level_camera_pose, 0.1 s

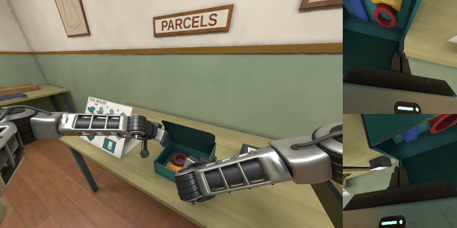R 148 393 316, 50 53 68, -78 -5 62, 2. L -38 356 441, 36 72 59, -87 3 49, 2. Base. Camera 528, 0 46 89, 100 0 0
R537598329550553568422495562002 L490589360536572559413503549002 B500500500

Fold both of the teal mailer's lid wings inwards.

R537602327552542574418499557000 L488595359542565564416501554000
